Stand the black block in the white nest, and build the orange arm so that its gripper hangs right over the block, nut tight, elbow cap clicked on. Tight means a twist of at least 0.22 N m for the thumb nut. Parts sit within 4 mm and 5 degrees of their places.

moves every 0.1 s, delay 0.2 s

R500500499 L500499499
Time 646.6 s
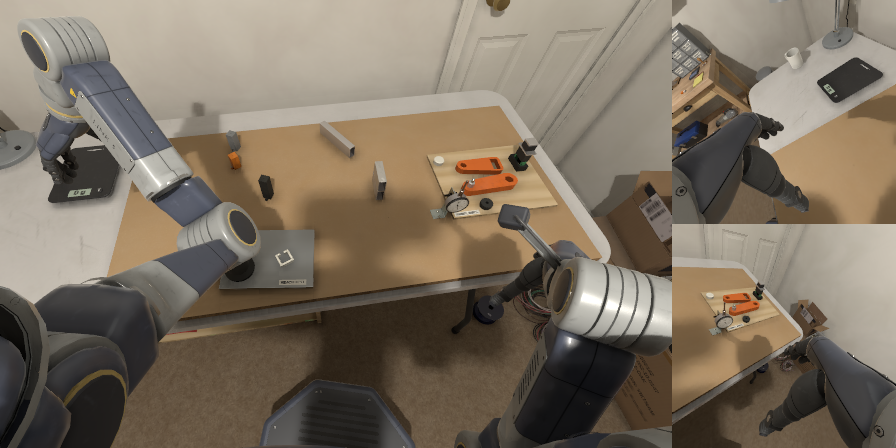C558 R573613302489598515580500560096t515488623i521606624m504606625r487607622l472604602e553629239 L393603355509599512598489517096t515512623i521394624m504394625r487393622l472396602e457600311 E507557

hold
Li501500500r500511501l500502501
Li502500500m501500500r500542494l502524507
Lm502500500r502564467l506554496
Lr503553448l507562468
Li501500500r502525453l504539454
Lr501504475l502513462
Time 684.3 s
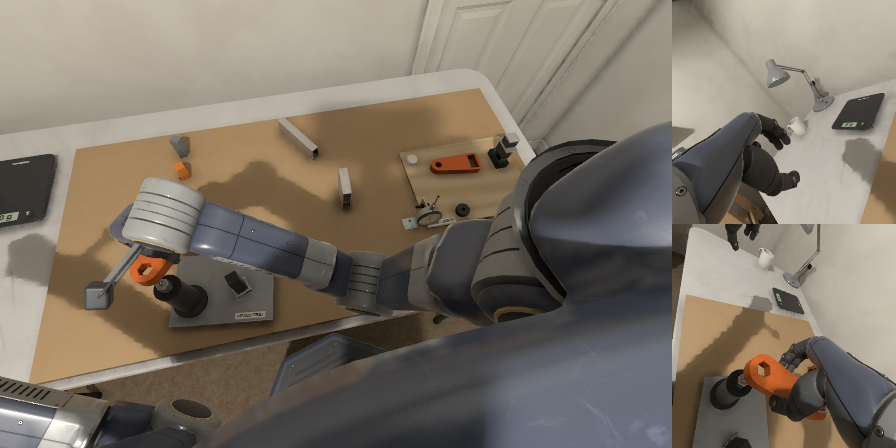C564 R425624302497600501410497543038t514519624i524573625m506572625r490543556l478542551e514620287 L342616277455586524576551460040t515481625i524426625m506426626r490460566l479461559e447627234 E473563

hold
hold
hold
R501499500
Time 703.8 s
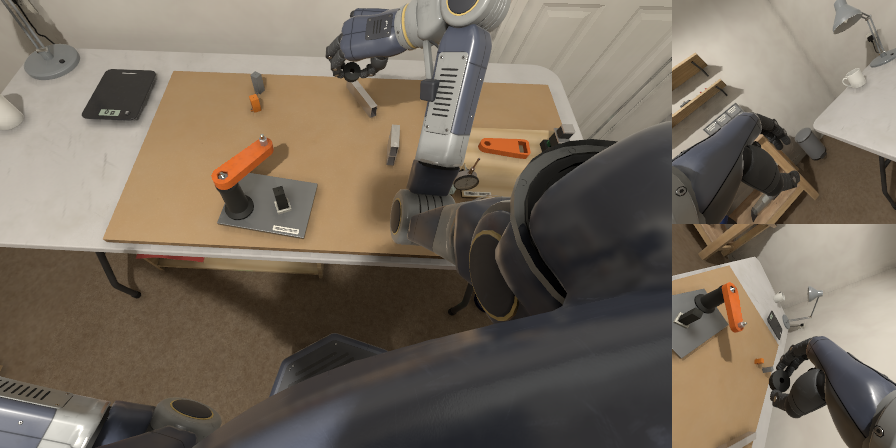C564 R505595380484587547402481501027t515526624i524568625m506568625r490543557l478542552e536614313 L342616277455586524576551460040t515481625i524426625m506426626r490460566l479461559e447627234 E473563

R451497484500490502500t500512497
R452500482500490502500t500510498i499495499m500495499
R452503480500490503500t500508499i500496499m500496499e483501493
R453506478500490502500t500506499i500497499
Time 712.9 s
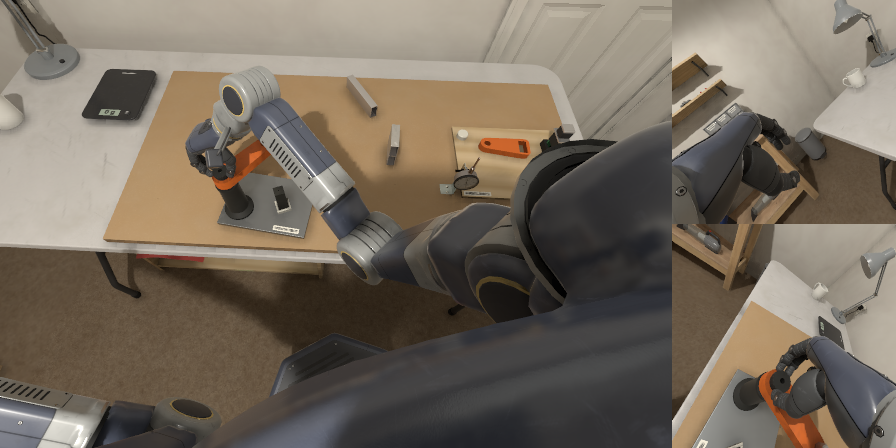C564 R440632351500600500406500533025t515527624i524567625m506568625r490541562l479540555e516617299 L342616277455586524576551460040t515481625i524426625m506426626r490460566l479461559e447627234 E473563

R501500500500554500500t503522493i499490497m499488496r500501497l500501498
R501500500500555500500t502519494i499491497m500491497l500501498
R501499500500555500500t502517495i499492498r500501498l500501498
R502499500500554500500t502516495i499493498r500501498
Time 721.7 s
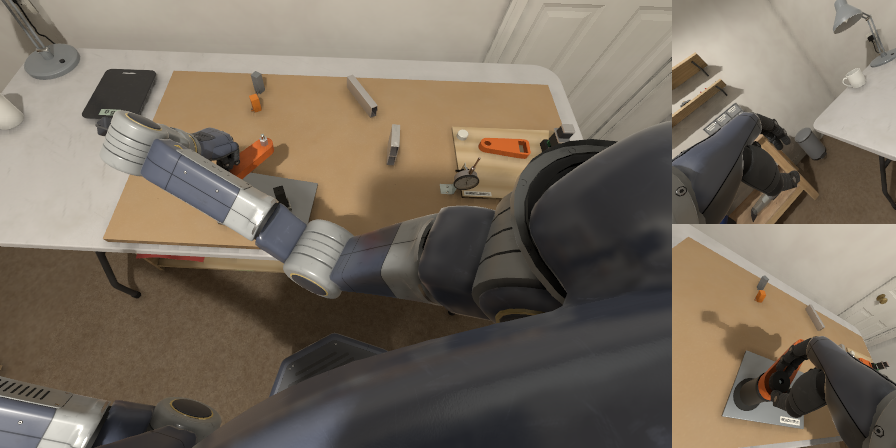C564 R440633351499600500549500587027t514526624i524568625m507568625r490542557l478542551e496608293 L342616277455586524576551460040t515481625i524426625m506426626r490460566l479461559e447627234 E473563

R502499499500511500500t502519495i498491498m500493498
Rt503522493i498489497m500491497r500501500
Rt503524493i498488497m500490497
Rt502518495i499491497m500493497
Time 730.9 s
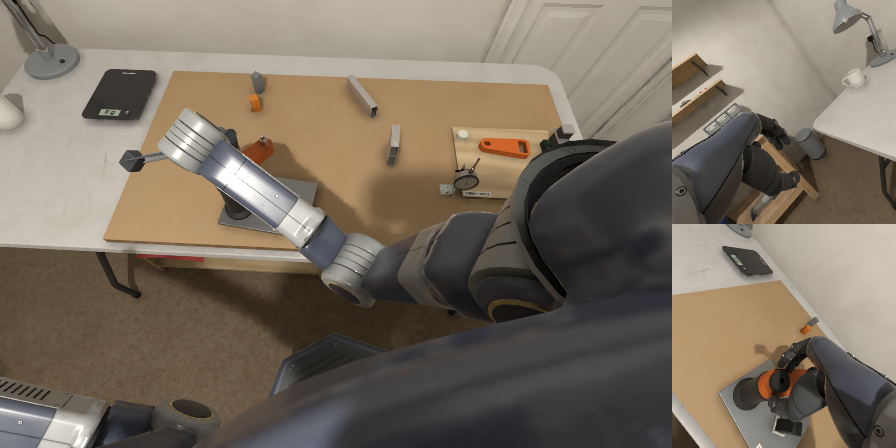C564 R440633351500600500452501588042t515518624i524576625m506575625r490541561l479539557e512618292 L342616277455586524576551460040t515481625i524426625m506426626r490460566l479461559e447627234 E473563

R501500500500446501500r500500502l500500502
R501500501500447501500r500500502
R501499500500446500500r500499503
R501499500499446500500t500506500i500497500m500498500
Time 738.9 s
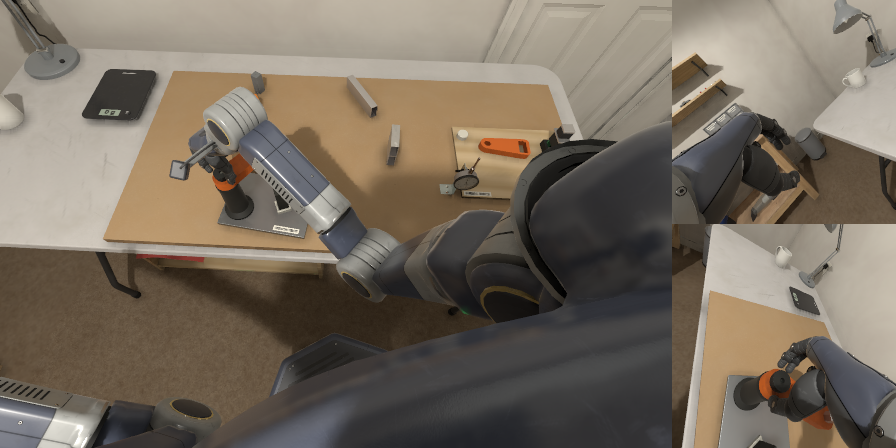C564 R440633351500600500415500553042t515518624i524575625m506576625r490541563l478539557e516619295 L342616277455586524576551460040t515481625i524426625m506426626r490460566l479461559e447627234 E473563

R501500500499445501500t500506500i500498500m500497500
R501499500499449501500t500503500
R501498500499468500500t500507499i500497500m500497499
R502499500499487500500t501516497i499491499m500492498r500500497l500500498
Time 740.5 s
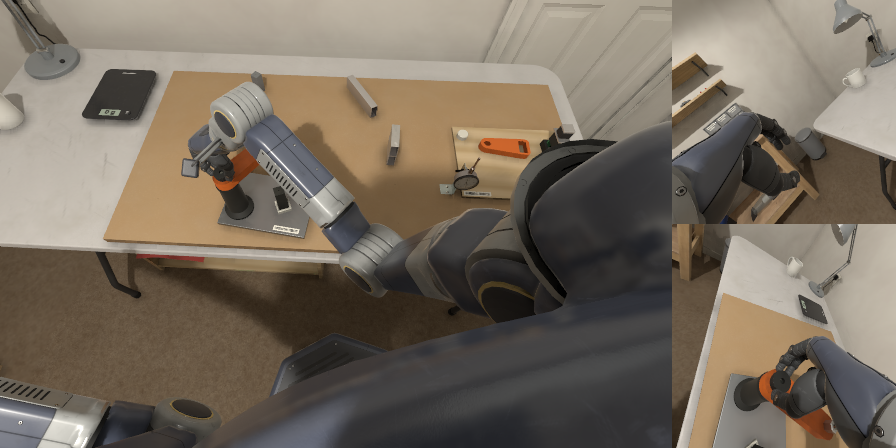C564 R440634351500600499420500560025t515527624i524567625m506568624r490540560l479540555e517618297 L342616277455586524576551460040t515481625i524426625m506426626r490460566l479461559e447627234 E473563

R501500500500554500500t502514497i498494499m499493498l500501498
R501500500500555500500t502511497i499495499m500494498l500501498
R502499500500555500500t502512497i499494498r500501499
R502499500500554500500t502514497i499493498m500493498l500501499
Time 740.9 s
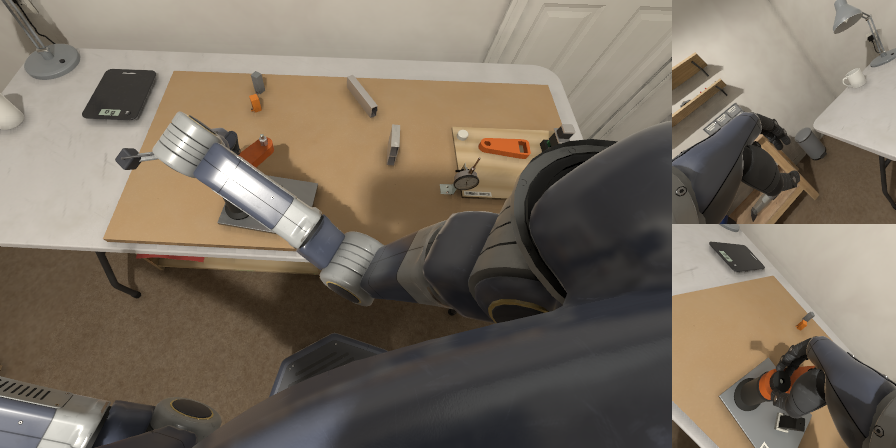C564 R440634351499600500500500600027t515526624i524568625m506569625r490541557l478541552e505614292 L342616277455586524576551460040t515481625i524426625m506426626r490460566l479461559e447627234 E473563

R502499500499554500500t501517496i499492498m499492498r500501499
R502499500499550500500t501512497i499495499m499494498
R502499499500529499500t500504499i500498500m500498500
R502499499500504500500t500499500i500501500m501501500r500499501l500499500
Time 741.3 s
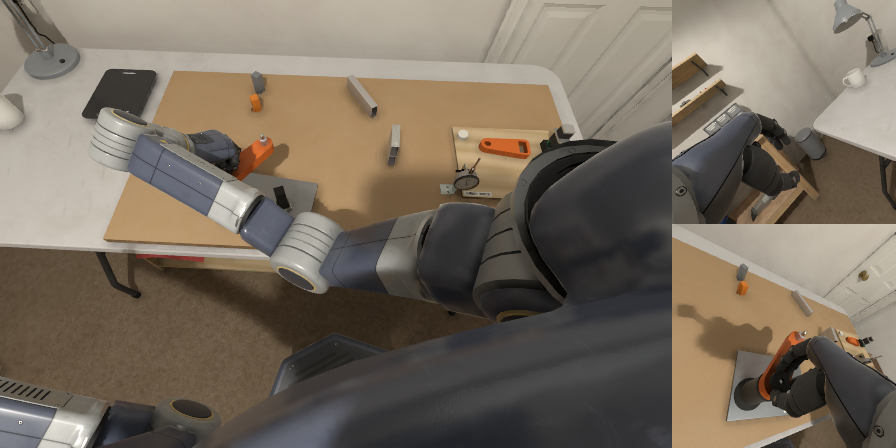C564 R440633351499600500565501576026t516526624i524567625m506568625r490542556l478542551e492604294 L343616277455586524576551460040t515481625i524426625m506426626r490460566l479461559e448627234 E473563

R502500499500476500500t500498500i500502500m501503500
R502500499500456500500t500497500i500504500m500504500
R502500499500448500500t500496500i500504500m500505500
R501499500501446501500t500494500i500505500m500504500r500500502l500500501
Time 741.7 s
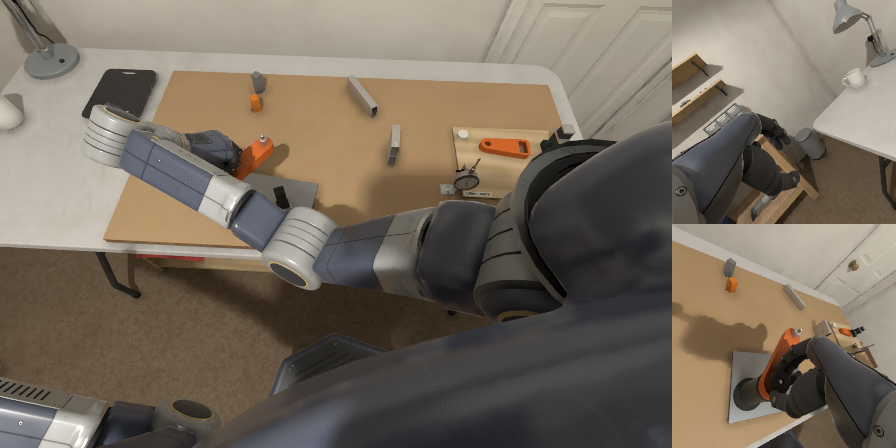C564 R440634351500600500550500586032t516524624i524570625m507571625r490541557l478541551e494605293 L343616277455586524576551460040t515481625i524426625m506426626r490460566l479461559e447627234 E473563

R501499500501446501500m500503500r500499506l501499505
R501500499501446500500t499497500i500503500
R501500499500446500500r500500503
R501499500500446500500t499502500i500499500r500500504l500499505
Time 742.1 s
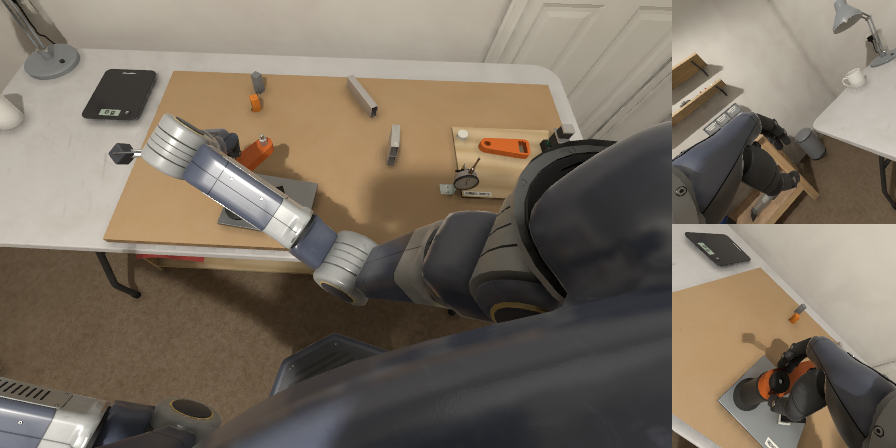C564 R440633351500600500481500598041t516518624i524575625m507575625r491540561l478540554e506615292 L342616277455586524576551460040t515481625i524426625m506426626r490460566l479461559e447627234 E473563

R501499501500446501500t500507500i499497500m500498500r500500502l500499503
R502500500500450501500t500503500i500497500m500497500r500500503l500499503
R502499500500468501500t501508498i499496499m500496499r499500500l501500500
R501499500500487501500t500502500i500497500m500497500r500500501l500500501
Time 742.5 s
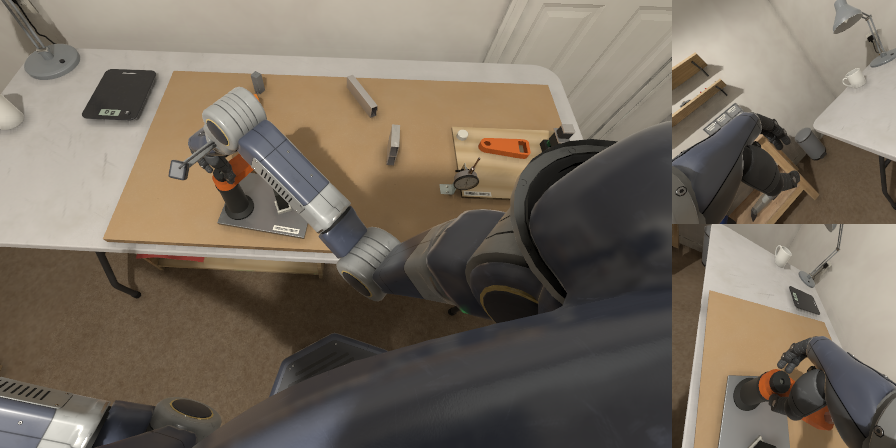C564 R440634351500600500416500554037t515522624i524574625m507575625r491540565l478539559e516618295 L342616277455586524576551460040t515481625i524426625m506426626r490460566l479461559e447627234 E473563

R500499500500498500500t500503500i500496500m500496500
R501499500500502500500t499497501m500496501r500500501
R501500499499503500500i500496500m500496500
R501500499499503500500i500496500m499500500
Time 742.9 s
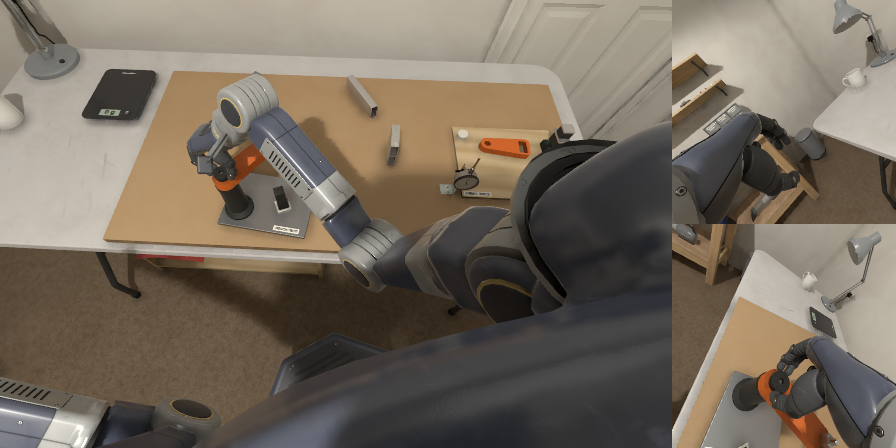C564 R440633351500600501407499537030t515524624i523570625m507570625r490540566l478539560e516617298 L342616277455586524576551460040t515481625i524426625m506426626r490460566l479461559e447627234 E473563

R501500499500503500500i500496500m500501500
R502500499500503500500t501516497i499494499m500493498r500500499l501500499
Rt503531490i498487496m500485495r500500497l501500497
Rt505541482i497481493m499479491
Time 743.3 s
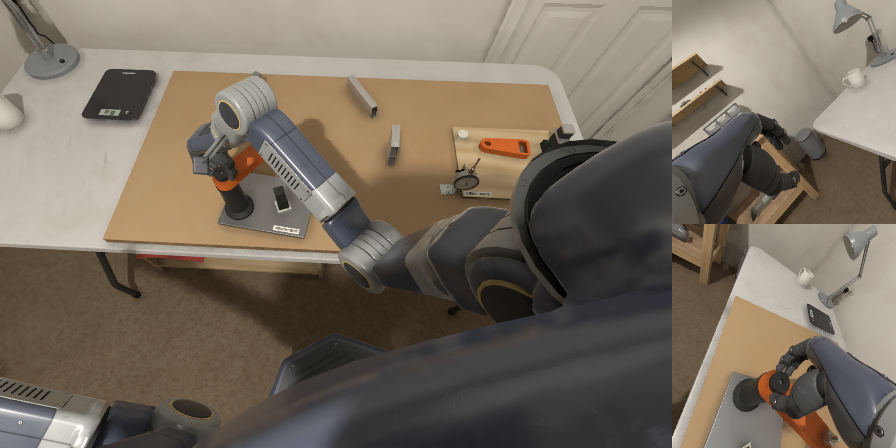C564 R440633351500600500409500541029t515524624i524567626m506569625r490540566l478539560e517618298 L342616277455586524576551460040t515481625i524426625m506426626r490460566l479461559e447627234 E473563

Rt503533487i498483494m499482493r500500497
R501499500t503533486i498482493m499481492r500500497l501501497
R501499500500502500500t503534486i498481493m499480492
R501499500500510500500i497482494r500500497
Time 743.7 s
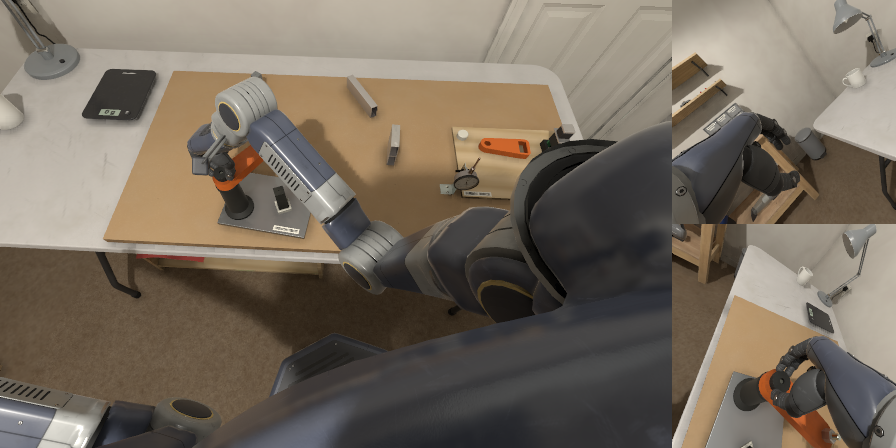C564 R440633351500600500409500542025t515527624i524566625m506568625r490540562l479539557e517618298 L342616277455586524576551460040t515481625i524426625m506426626r490460566l479461559e447627234 E473563

R501499500500518500500r500500497l500500498
R501499500500521500500t504532488i497484495m501484494l500500498
R501499500500522500500t503528490i498485496m501486495r500501497l500500498
R501499500500523500500m501485494l500501498
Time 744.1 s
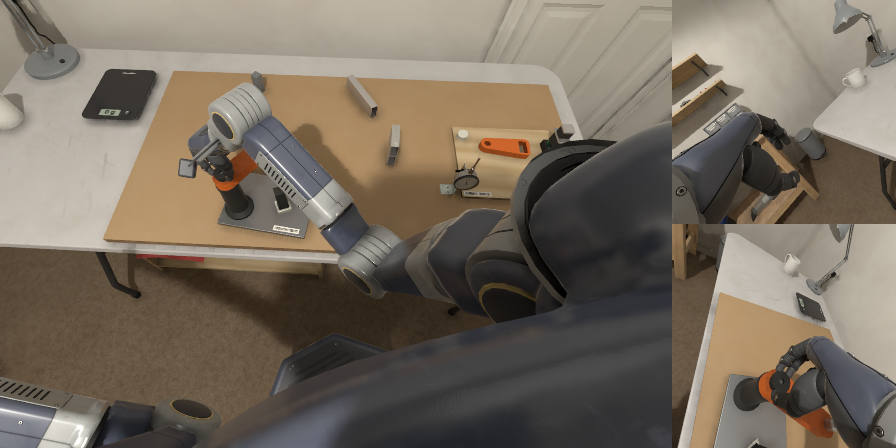C564 R440633351500600500418500558024t515527624i524566625m505567625r490540559l479540554e516618296 L342616277455586524576551460040t515481625i524426625m506426626r490460566l479461559e447627234 E473563

R501499500500521500500
R502500500501516500500
R502500499501511500500i497486495r499501499l500501499
R502499500500508500500t505531488m499484493
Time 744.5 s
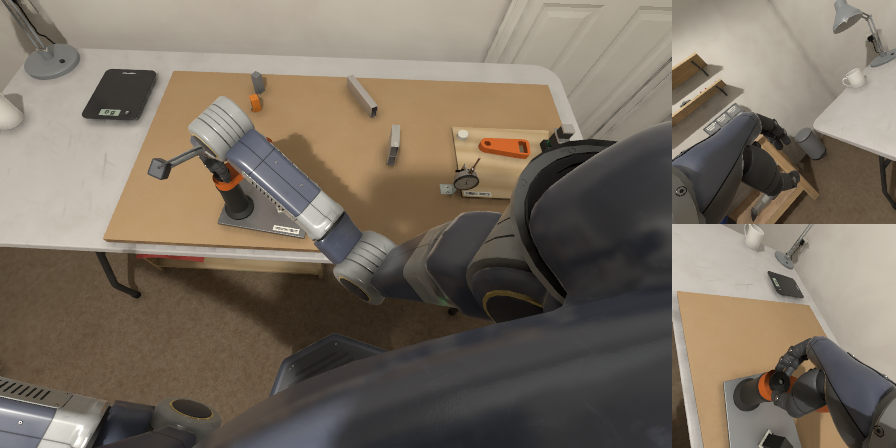C564 R440633351500600500441500580025t513526624i525565625m507567625r490541557l479541552e515618293 L342616277455586524576551460040t515481625i524426625m506426626r490460566l479461559e447627234 E473563

R502499500499507500500t506534486i497483494m499482492r500502499
R502499500500507500500t507538483i496481493m498480491
R502499500500508500500t508539482i496480492m498479490
R502499500500508500500
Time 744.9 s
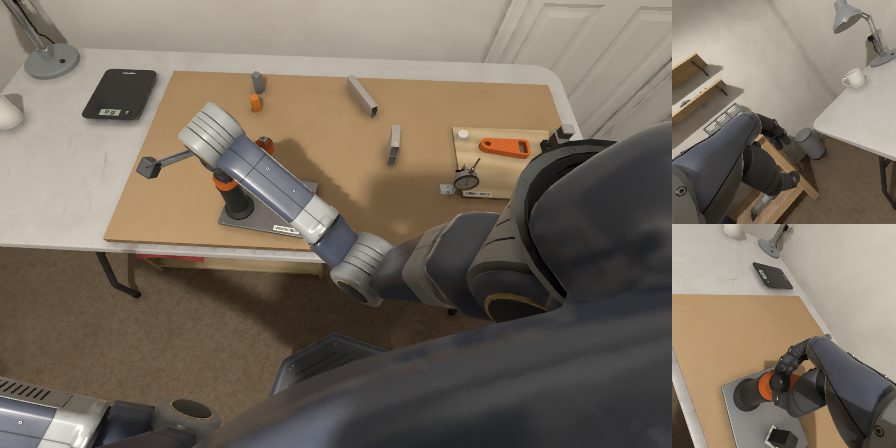C564 R440633351499600500451500587024t513527624i525565625m507567625r490542556l478542551e513618293 L343616277455586524576551460040t515481625i524426625m506426626r490460566l479461559e447627234 E473563

R502499500500508500500r499501500
R502499500500507500500
R502499500500507500500
R502499500500508500500
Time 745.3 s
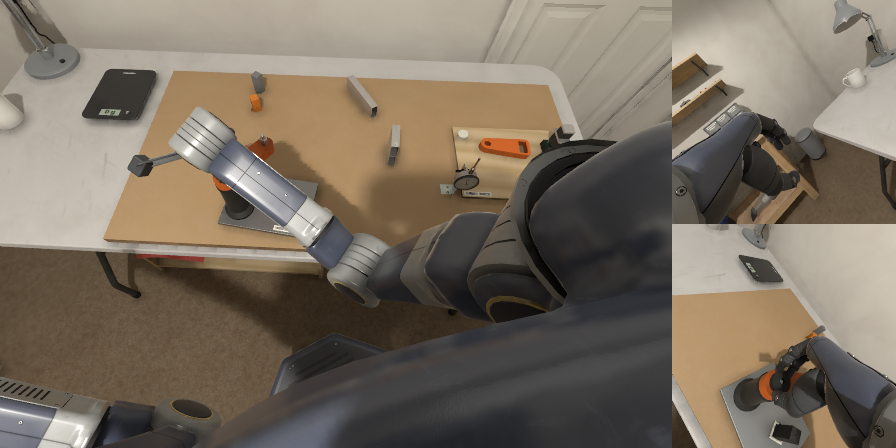C564 R440634351499600500461500592023t513527624i524566625m504567625r490543556l478541551e512618292 L343616277455586524576551460040t515481625i524426625m506426626r490460566l479461559e447627234 E473563

R502499500500508500500
R502499500500497500500
hold
hold
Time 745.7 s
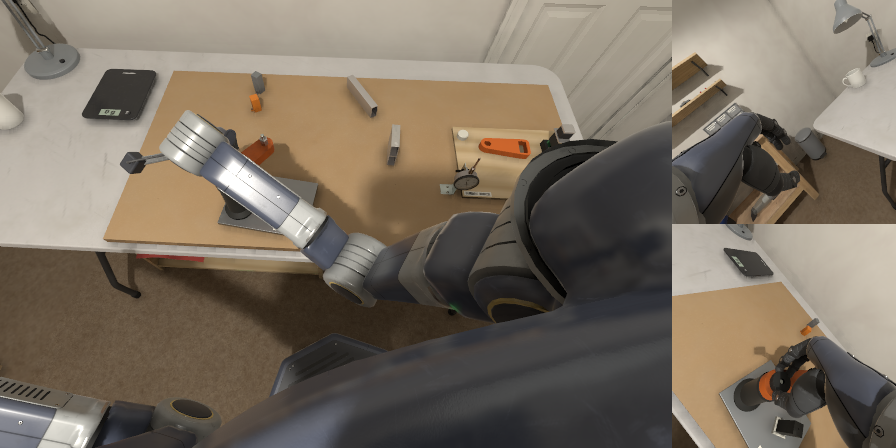C564 R440633351500600500470500595023t513527624i524565625m504567625r490543556l478541551e511617292 L343616277455586524576551460040t515481625i524426625m506426626r490460566l479461559e447627234 E473563

R501499499
hold
R501499499500505500500
R501499500500514500500
R502499500500520500500
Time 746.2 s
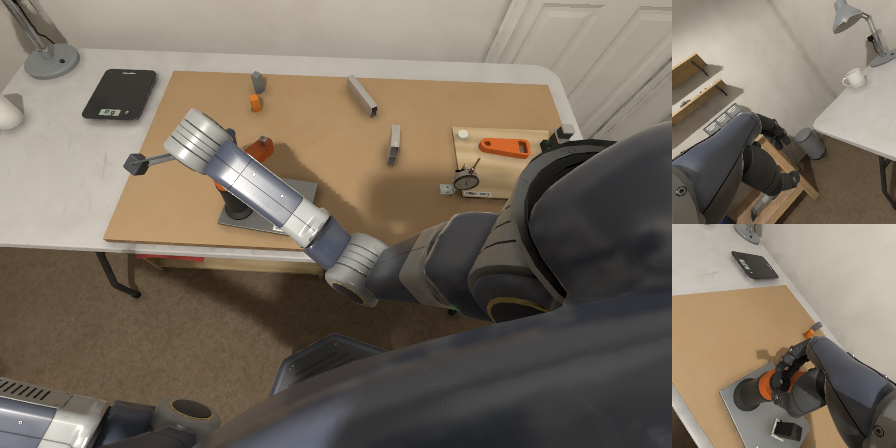C564 R440634351500600500465500594023t514527624i524566625m504566625r490543556l478541551e511617292 L343616277455586524576551460040t515481625i524426625m506426626r490460566l479461559e447627234 E473563

R502499500500522500500
R502499499500517500500
R502499499500509500500
Rt512538482i496480492
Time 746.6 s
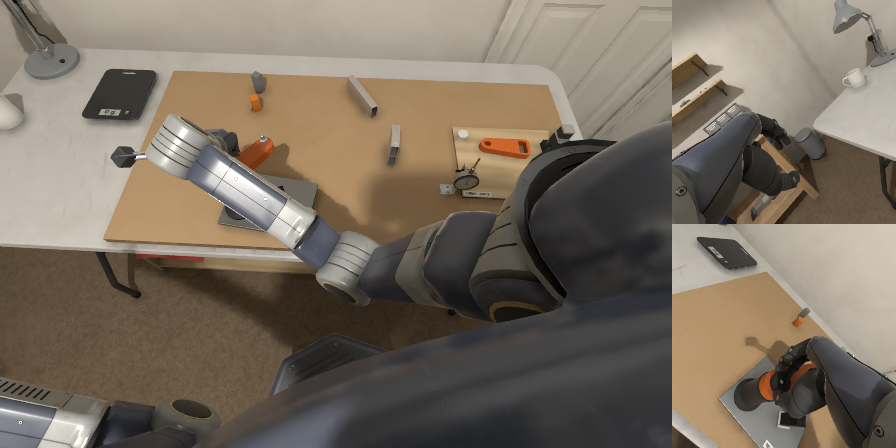C564 R440634351500600500490500599023t511528624i524565625m504567625r490543556l478541551e507615292 L343616277455586524576551460040t515481625i524426625m506426626r490460566l479461559e447627234 E473563

hold
hold
R503498499t506521494i498489497m501489496
Rt499500500i501500500m500499500
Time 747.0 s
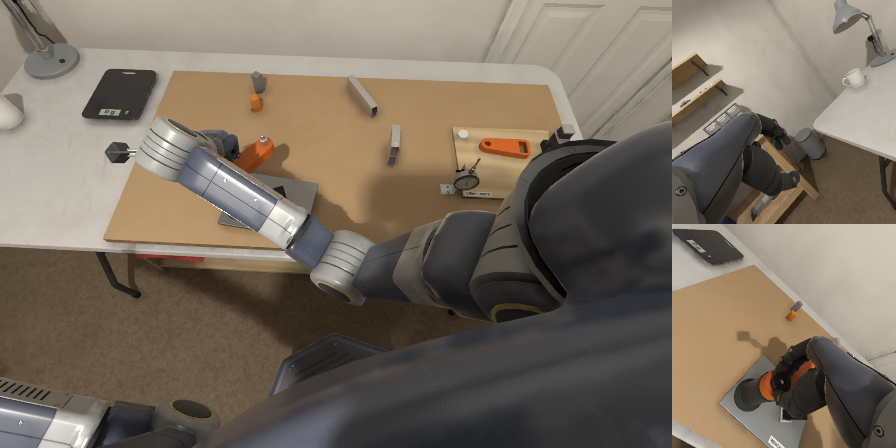C564 R440634351500600500497500600023t511528624i524565625m504567625r490543556l478541551e506614292 L343616277455586524576551460040t515481625i524426625m506426626r490460566l479461559e447627234 E473563

Rt499499500i500501500m500501500
Rt500498500i500502500m499502500
Rt500497500i499503500m500503500
Rt501491500i499507500m500508500r500499502l500499501
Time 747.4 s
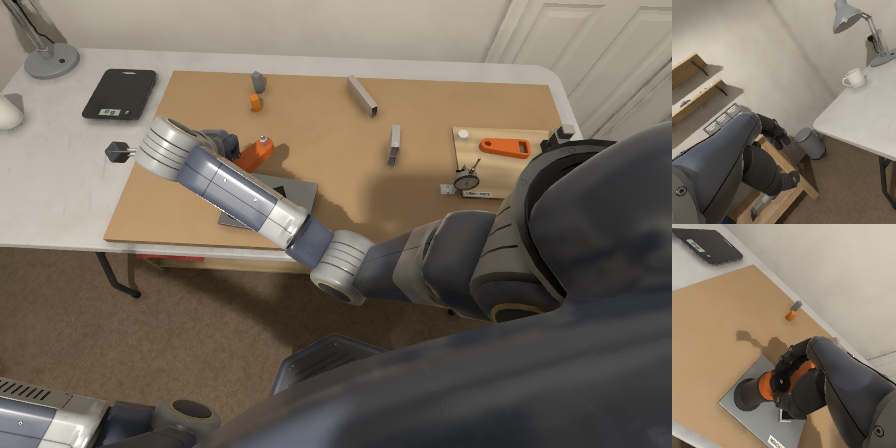C564 R440633351500600500498500600028t510525624i525568625m504569625r490543556l478541551e506614292 L343616277455586524576551460040t515481625i524426625m506426626r490460566l479461559e447627234 E473563

R501499500t503491500i499509500m501508500r500498505l501497503
Rt504494500i499508500m502504500r500499504l501498505
Rt503499500i500502500m502500500r501497504
Rt502501500r500498504l500500502
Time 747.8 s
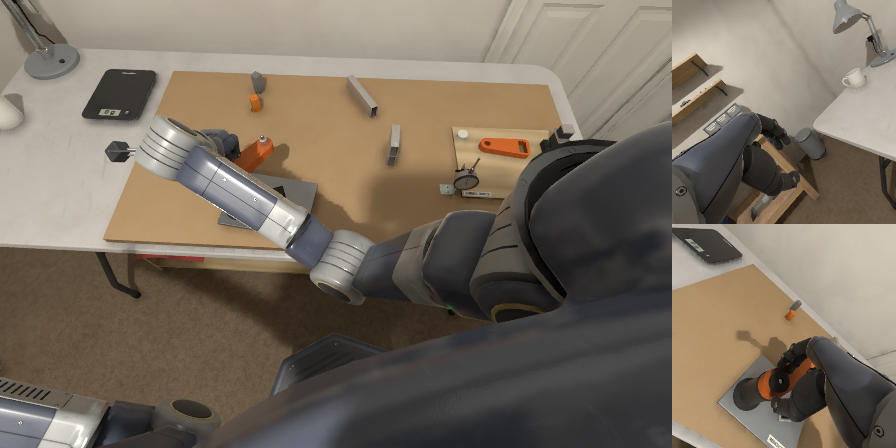C564 R440633351500600500498500600043t512518624i524576626m504577625r490542559l478539553e505614292 L342616277455586524576551460040t515481625i524426625m506426626r490460566l479461559e447627234 E473563

Ri500498500l500501503
Rr500500502l500500504
Rr500500502l500500503
hold
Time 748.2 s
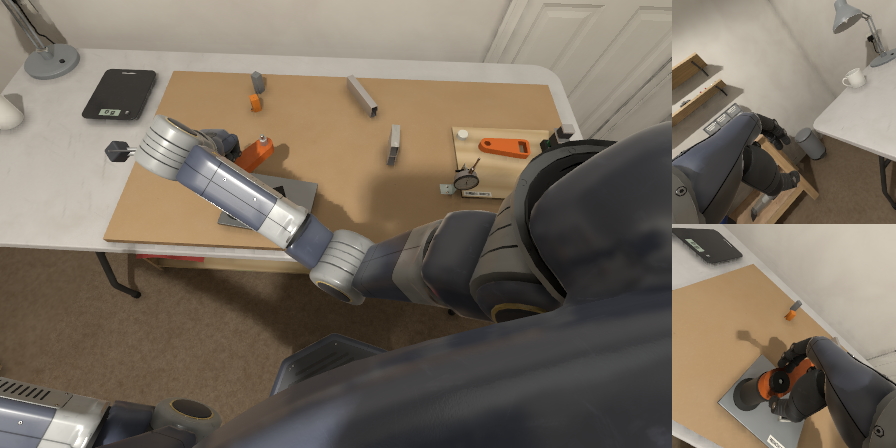C564 R440633351500600500498500600043t514518624i524576626m506576625r490540564l478539557e505614292 L342616277455586524576551460040t515481625i524426625m506426626r490460566l479461559e447627234 E473563

Rt501503501i500496500m500496500r500501502
R502500500t501507499m500496499r500501501
R503501500t501502500i500498500m500498500
R503501500t500504500i500495500m500495500
R502500500500502500500i500495500
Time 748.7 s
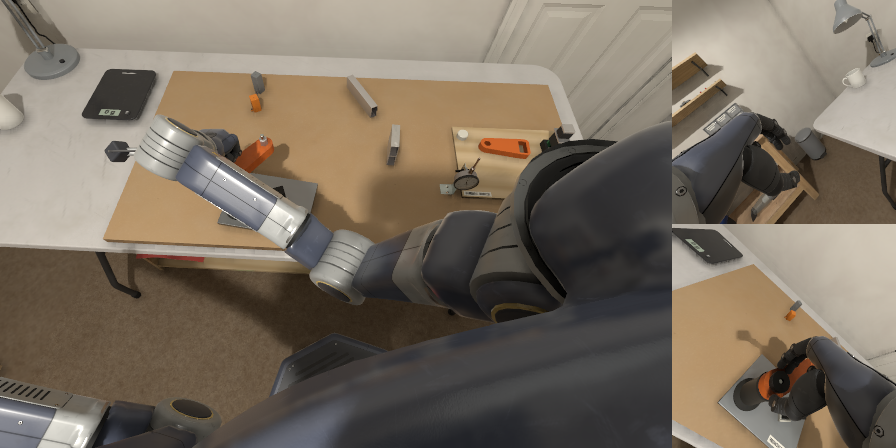C564 R440633351500600500498500600037t515520624i524573626m506573625r490540566l478539559e505614292 L342616277455586524576551460040t515481625i524426625m506426626r490460566l479461559e447627234 E473563

R501500500500503500500t500503500i500495500m500495500
R500500499500503501500t500504500i500494500m500495500
R501500499500503501500t500499500i500499500m500495500
R501499499500502500500t501506499i500496499m500497499
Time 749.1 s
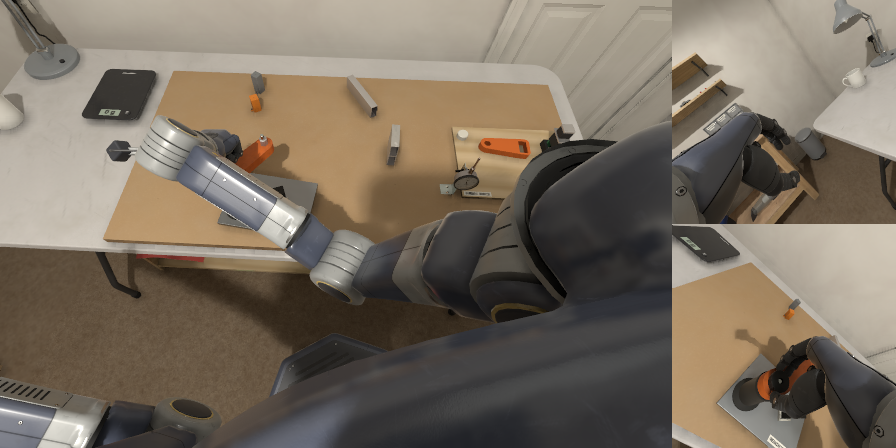C564 R440634351500600500500500600030t515524624i524569626m506568625r490540566l478539559e505614292 L342616277455586524576551460040t515481625i524426625m506426626r490460566l479461559e447627234 E473563

Rt503522493i498488496m500490495r500500498l501500498
R501500499500501500500t505537486i497481494m499484492r500500497
Rt505540482i497479492m499481491l501501497
Ri497478492m499481491r500500497
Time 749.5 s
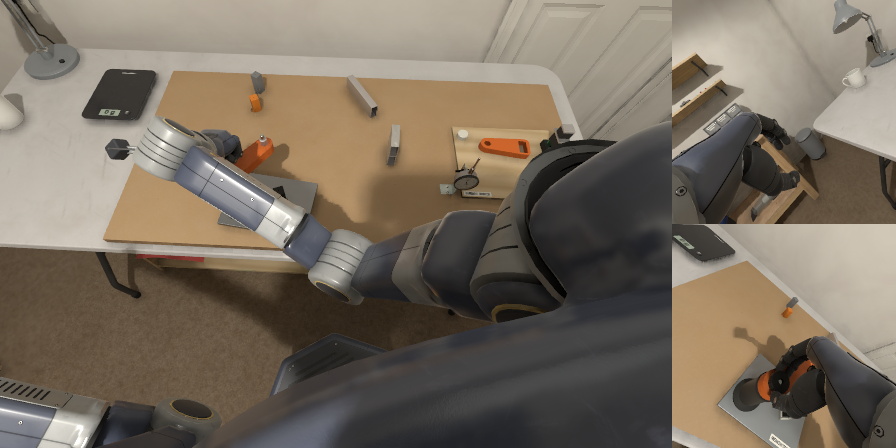C564 R440634351499600500503500600027t515525624i524567626m506567625r490540566l478539559e505614292 L342616277455586524576551460040t515481625i524426625m506426626r490460566l479461559e447627234 E473563

R501499500500501500500t506539483r500500497l501500498
R501499500500507500500l500500498
R501499500500514500500r500500497l500500498
R502499499500518500500
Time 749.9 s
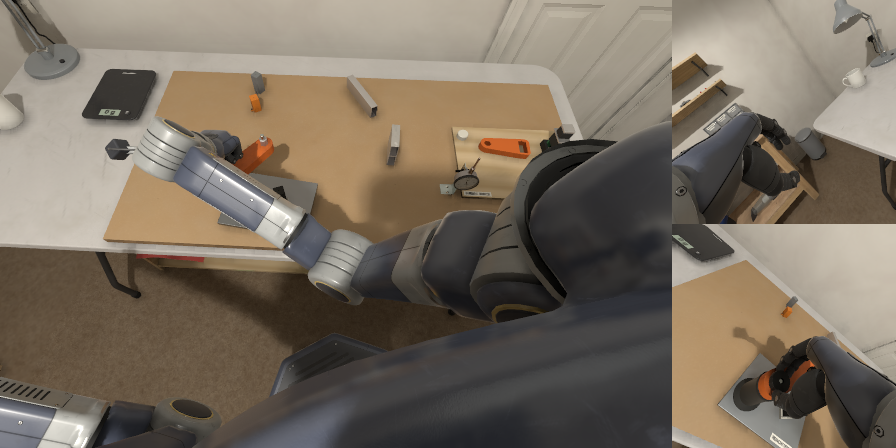C564 R440634351499600500504500600025t513527624i523567625m505566625r490540562l479540556e504614292 L342616277455586524576551460040t515481625i524426625m506426626r490460566l479461559e447627234 E473563

R502499499500519500500t510539482m500480491r500501497l500501498
R502499499500518500500
R502499499500516500500
R502499499500510500500t515539483r500501498l500501498
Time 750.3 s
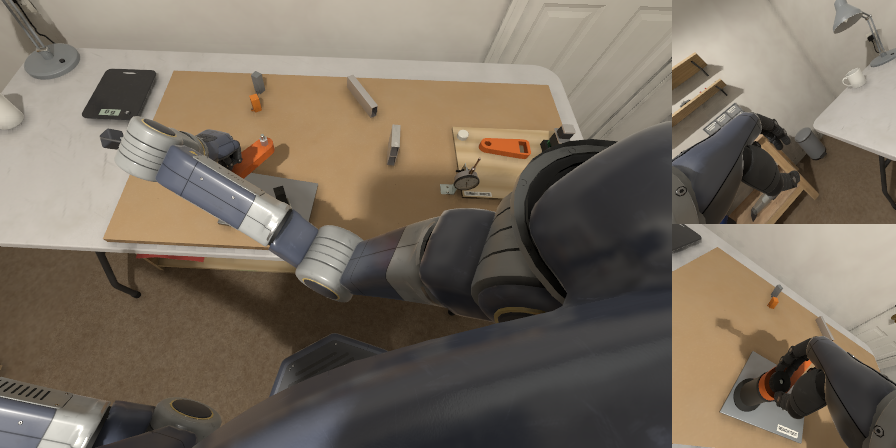C564 R440634351499600500528500596024t508527623i524565625m506567625r490540559l479540554e500610292 L343617277455586524576551460040t515481625i524426625m506426626r490460566l479461559e447627234 E473563

hold
Rt518538483m498479491
Rt518539482r499501499
Rt515532488i497483494m499483493
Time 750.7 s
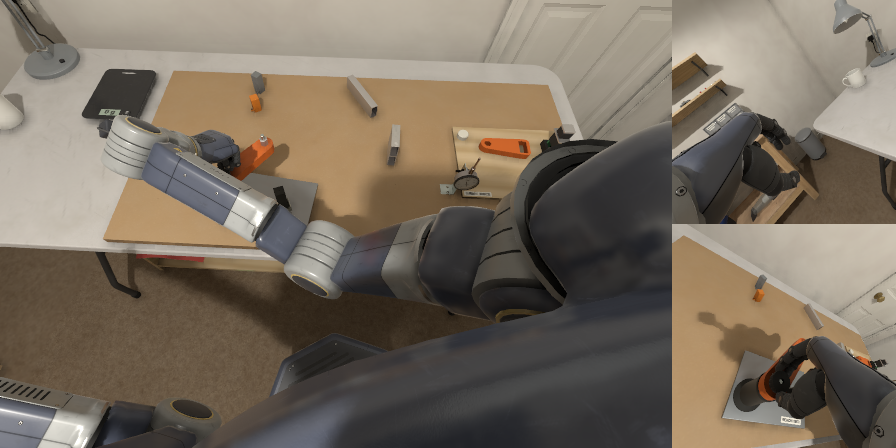C564 R440634351499600501541499591023t507528623i524565625m507566625r490542556l478542551e496608292 L343616277455586524576551460040t515481625i524426625m506426626r490460566l479461559e447627234 E473563

R501498500t505513497i499493498m500494498r500501500
Rt498500500i500501500m501502500r501499500
Rt498499500i499502500m501503500
R501498499t499498500i499503500m501504500
